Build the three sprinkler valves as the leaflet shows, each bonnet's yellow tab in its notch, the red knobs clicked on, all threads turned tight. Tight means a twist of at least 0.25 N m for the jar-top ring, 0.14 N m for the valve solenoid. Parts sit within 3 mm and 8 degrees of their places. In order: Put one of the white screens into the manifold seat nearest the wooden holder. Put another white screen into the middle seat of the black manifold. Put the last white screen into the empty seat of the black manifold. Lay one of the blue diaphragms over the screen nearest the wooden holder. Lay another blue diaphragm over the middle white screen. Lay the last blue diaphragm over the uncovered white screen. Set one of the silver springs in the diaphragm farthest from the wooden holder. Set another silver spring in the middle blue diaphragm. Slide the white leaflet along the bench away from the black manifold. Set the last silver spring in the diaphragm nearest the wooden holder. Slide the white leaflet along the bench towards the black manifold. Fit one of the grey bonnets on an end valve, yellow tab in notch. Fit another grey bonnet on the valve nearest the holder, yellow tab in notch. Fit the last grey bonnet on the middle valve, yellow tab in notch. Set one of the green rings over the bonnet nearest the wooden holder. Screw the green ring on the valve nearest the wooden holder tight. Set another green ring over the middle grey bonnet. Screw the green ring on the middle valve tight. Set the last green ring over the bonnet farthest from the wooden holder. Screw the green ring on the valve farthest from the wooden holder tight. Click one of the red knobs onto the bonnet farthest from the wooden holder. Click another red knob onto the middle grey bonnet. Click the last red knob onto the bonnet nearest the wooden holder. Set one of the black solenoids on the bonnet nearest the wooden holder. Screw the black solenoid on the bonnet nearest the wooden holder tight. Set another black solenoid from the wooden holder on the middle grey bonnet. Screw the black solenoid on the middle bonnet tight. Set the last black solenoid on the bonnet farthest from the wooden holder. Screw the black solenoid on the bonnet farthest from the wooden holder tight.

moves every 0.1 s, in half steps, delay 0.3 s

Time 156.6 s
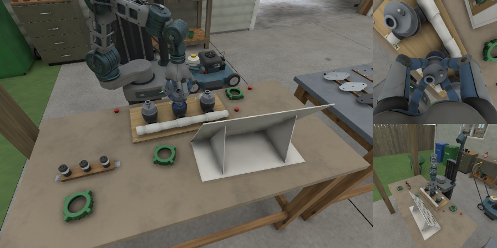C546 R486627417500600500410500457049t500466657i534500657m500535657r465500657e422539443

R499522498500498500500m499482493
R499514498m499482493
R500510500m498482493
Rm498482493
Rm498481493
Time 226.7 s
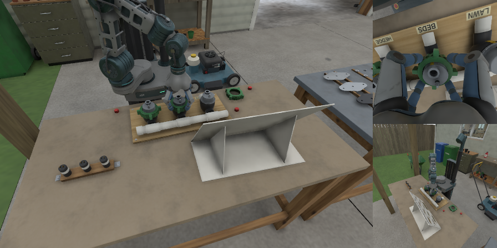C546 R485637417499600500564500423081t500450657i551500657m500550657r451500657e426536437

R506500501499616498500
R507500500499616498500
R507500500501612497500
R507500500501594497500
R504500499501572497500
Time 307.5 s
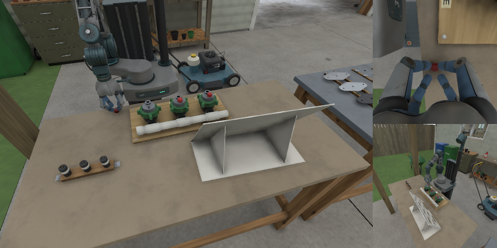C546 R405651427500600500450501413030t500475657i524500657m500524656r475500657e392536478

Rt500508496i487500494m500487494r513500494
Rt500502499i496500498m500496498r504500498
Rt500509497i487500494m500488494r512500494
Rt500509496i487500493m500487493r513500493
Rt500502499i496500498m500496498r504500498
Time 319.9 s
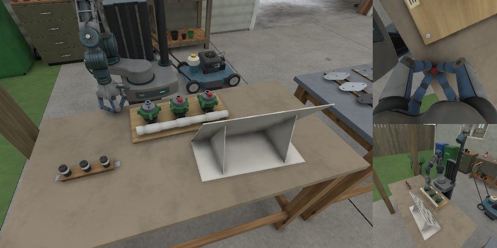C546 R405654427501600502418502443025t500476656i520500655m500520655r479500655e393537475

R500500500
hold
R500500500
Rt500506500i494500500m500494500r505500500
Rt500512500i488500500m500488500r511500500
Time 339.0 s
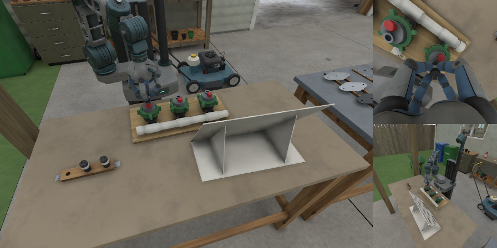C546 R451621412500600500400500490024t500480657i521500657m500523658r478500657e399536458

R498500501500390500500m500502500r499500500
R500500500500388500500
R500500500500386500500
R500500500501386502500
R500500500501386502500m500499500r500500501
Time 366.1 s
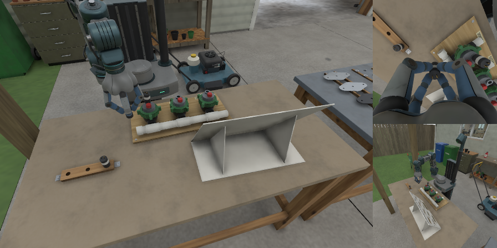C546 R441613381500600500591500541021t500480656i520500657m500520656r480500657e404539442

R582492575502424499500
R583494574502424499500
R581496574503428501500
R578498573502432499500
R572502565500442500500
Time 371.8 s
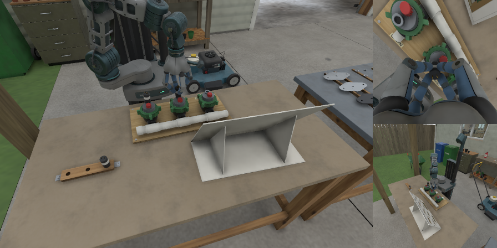C546 R484621421500600500408500460021t500480656i520500657m500520657r480500657e419539445

R503500501500498500500t500503499i494499498m500494498r506499498
R503500501500496500500t500499500i501500500m500501500r499500500
R503500501500480500500t500497500i503500500m500503500r497500500
R503502501500462500500t500496500i504500500m500504500r496500500
R502502499500436500500
R500500500500414500500t500499500
R498500501500400500500t500499500i502500500m500502500r498500500
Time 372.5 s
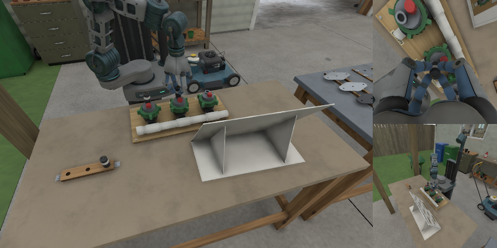C546 R485621421500600500413499451027t500477656i523500657m500523657r477500657e419539445

R500500500500392500500t500498501i502500500r498500500
R500500500500388500500i502500500m500502500r498500500
R500500500501386502500
R500500500501388502500t500499500i501500500
R500500500500388500500
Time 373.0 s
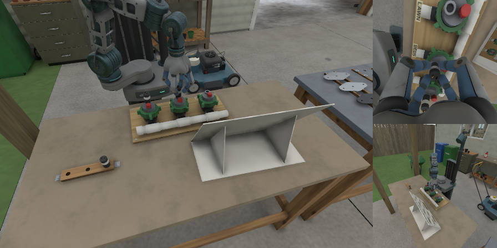C546 R485621421500600499481500402033t500474657i526500657m500526657r474500657e419538443

R500500500500388500500
R498500501500388500500
R500500500500388500500e499502503
R500500500500388500500
R498500501498388501500
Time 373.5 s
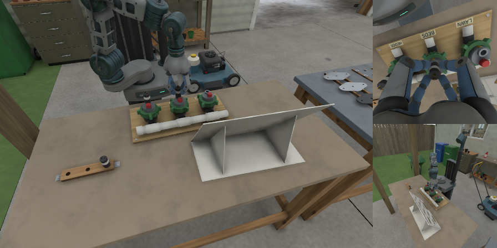C546 R485621421500600500576500435035t500473657i527500657m500527657r473500657e418537442

R502500499498388501500
R502500499500388500500
R498500501500386500500
R500500500500386500500
R500500500500388500500
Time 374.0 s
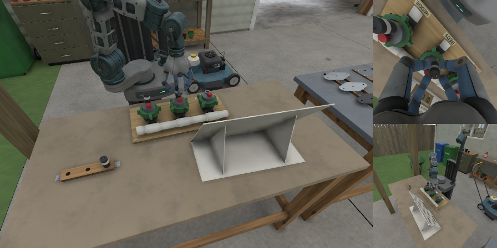C546 R485621421500600500594500534035t500473657i527500657m500527657r473500657e418536442

R500500500500388500500
R500498500500388500500
R500500500500392500500
R500500500500398500500
R500500500499416498500
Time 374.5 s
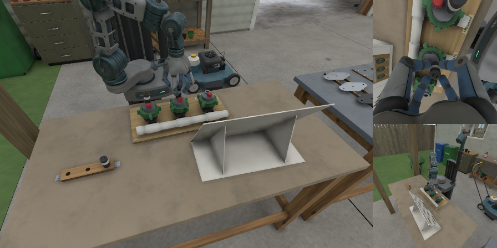C546 R485621421500600501516499599035t500473657i527500657m500527657r473500657e418536441

R500500500497438499500
R500500500498464501500
hold
hold
hold
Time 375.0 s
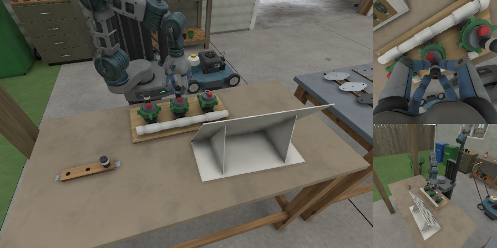C546 R485621421500600500443500582035t500473657i527500657m500527657r473500657e418536440

Rt500509500i491500500m500491500r509500500
R500500500500502500500t500511500i489500500m500489500r512500500
R500500500500506500500t500501499i498500499m500498499r503500499
R500500500500512500500t500503497i492500496m500493496r506500496
R500500500500532500500t500507495i486500492m500486492r512500493
R500498500500556500500t500507497i488500494m500488494r511500494
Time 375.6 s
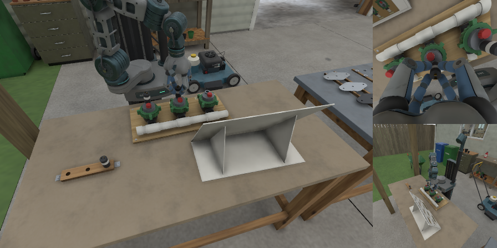C546 R485621421500600500442500581024t500479658i522500658m500522658r479500658e418536440

R500498500499582498500i488500495m500488495r511500495
R500498500499604498500t500507497i486500493m500487494r513500494
R500498500500612500500t500508497i484500493m500485493r514500493e500504507
R501498502502614499500t500509496i483500492m500484492r515500492
R501498502500614500500
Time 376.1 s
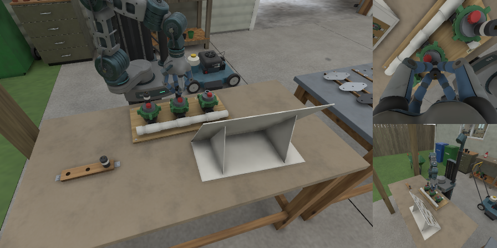C546 R485621421500600500479500598022t500480656i521500657m500521656r480500656e418536440

R501498502500614500500i484500492
R501498502500614500500
R501498502502614499500
R501498502502614499500
R501498502500614500500
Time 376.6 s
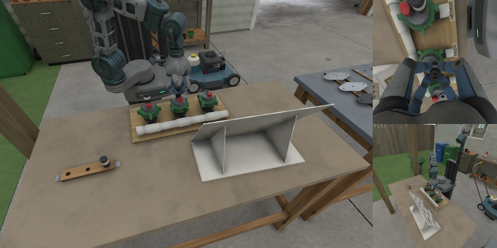C546 R485621420500600500575500566021t500480656i521500657m500520656r481500656e418536441

R501498502500614500500
R503498501500614500500e501506509
R503498501499614498500
R503498501499614498500
R503498501500614500500
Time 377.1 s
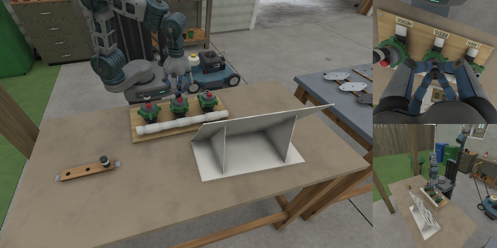C546 R484621421500600500594500466021t500480656i521500657m500520656r480500656e418536441

R503498501500614500500
R503498501499614498500
R503498501499614498500
R503498501499616498500
R503498501500612500500e501506509
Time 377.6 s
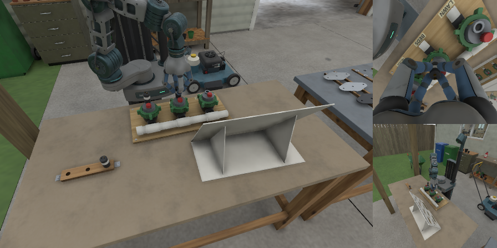C546 R484622421499600500515500401021t500480656i521500657m500520656r480500656e419537443

R502498499500594500500
R502496499499570498500
R502498499499540498500
hold
hold
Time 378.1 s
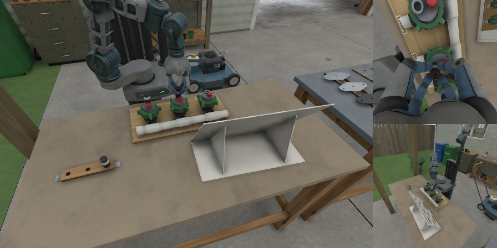C546 R484622421499600500424499435021t500480656i521500657m500521656r480500656e419538444

hold
R502496499502498499500t500504498i492500496m500492496r508500496
R502496499502494499500t500501500i499500500m500501500r500500499
R502498499500478500500t500498500i502500500m500502500r498500500
R502498499500458500500t500496500i504500500m500503500r497500500
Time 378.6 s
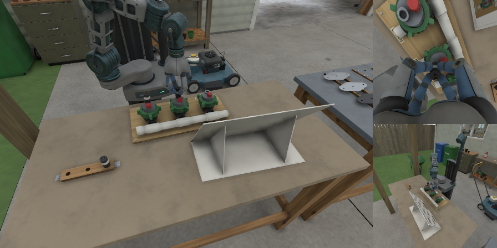C546 R484622421500600500414500449021t500480656i521500657m500521656r480500656e419538444

R500498500500432500500
R500500500500412500500t500498500
R500500500500400500500
R500500500500394500500
R497500499498390501500
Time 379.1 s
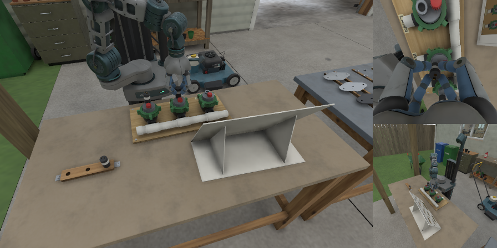C546 R485621421500600500440500420029t500476656i525500657m500524657r476500657e419538444

R500500500498390501500
R500500500500390500500t500499500i501500500m500501500r498500500
R500500500500390500500t500498501i502500500m500502500
R500500500500390500500t500498501
R500500500498390501500t500498501m500502501r498500501e504502502
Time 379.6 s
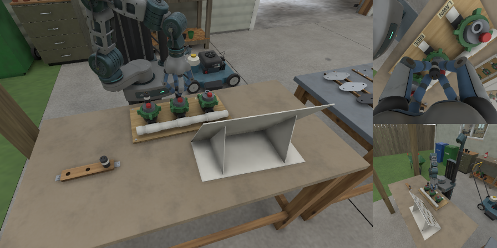C546 R485621421500600499535499406029t500476656i525500657m500525657r476500657e418537442

R500500500499390503500
R498500501500390500500
R502502499500390500500t500499500
R500500500500390500500
R498498501500390500500
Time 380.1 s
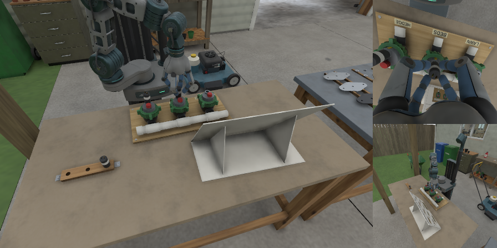C546 R485621421500600500598500483035t500473657i527500657m500527657r473500657e418537442

R500500500500392500500
R500500500498392501500
R500500500498390501500
R500500500500390500500
R500500500500392500500
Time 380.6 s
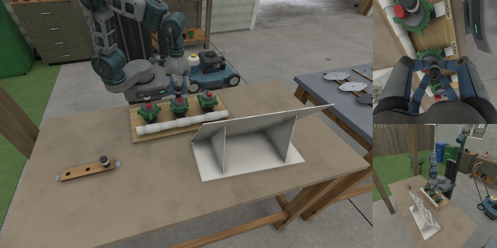C546 R485621421501600501566499575036t500473657i527500657m500527658r473500657e418536441

R500500500500396500500
R500500500500402500500
R500500500500422500500
R500498500499444498500
R501498502499470498500
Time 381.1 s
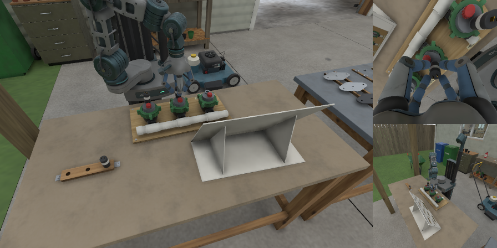C546 R485621421500600501472499596036t500473657i527500657m500527658r473500657e418536440

R500500500500490500500
hold
R500500500
Rt500505501i495500501m500494500r506500500
Rt500511501i489500501m500488500r511500500
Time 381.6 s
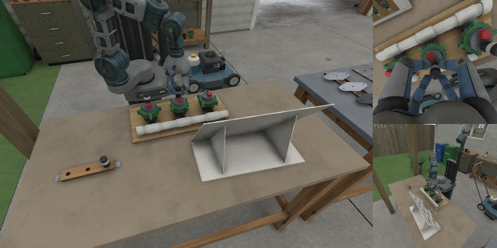C546 R485621421500600501440500580036t500473657i527500657m500527658r473500657e418535440

R500500500500502500500t500509500i492500500m500491500r508500500
R500500500500506500500t500503498i494500498m500494498r506500498
R500500500500512500500t500506495i488500493m500488493r511500494
R500500500500532500500t500507495i487500493m500487492r512500493
R500500500500556500500
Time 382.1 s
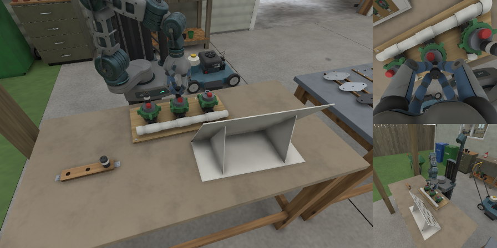C546 R485621421500600501442500581023t500479659i522500659m500521659r479500658e418535440

R500498500500582500500
R500498500500602500500t500508497i486500493m500485493r513500494e500504507
R500498500500610500500t500509496i484500492m500484492r515500492
R500498500500614500500i483500491m500483491r516500492
R500498500500614500500
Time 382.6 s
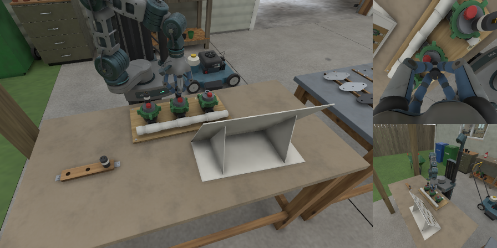C546 R485622421500600501488499599022t500480656i521500657m500520657r481500657e418535440

R501498502500612500500
R501498502500612500500
R501498502500614500500
R501498502500614500500
R501498502500612500500
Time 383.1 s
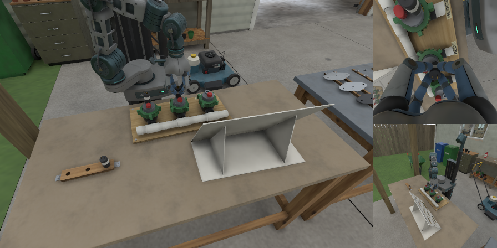C546 R485622421500600500580500559021t500480657i521500657m500520657r481500657e418536441

R501498502500612500500e500506507
R501498502502612499500
R501498502501612497500
R503498501500612500500
R503498501500614500500
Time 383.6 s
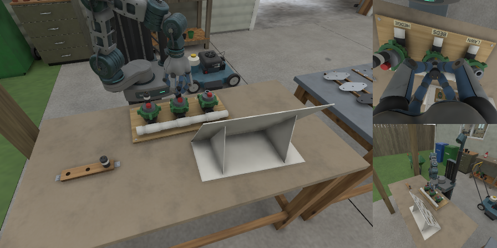C546 R484622421500600499591500459021t500480657i521500657m500520657r481500657e418537442

R503498501500614500500
R503498501499612498500
R503498501499612498500
R503498501499614498500e499506510
R503498501500610500500
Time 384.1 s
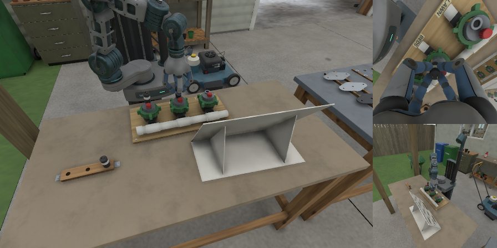C546 R484622421499600500509500400021t500480657i521500657m500520657r480500657e419537442

R503498501499592498500
R502498499501570497500
R502496499501540497500
R502496499500514500500
hold
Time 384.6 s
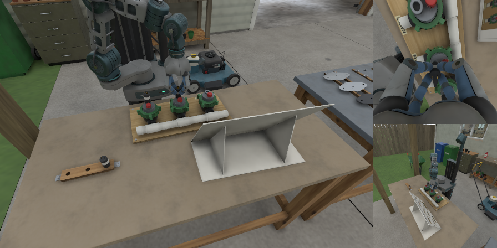C546 R484622421499600500424499435021t500480656i521500657m500520657r481500657e419538444

hold
Rt500506497i487500494m500487494r513500494
R502498499500494500500t500502499i496500498m500496498r504500498
R502498499500478500500t500499500i501500500m500501500r499500500
R502498499500458500500t500497500i503500500m500503500r497500500
R502498499500432500500t500495500i504500500m500504500r496500500
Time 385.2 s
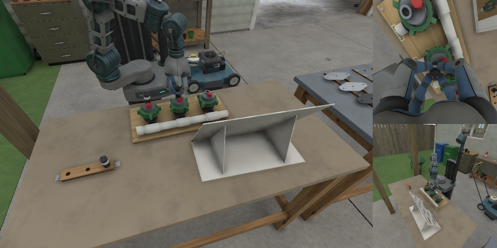C546 R484622421499600500417500444021t500480656i521500657m500520657r480500657e419538444

R500500500500412500500t500496500
R500500500500400500500t500498500
R500500500500394500500t500499500i502500500m500502500r497500500
R500500500500392500500
R500500500500392500500t500499501
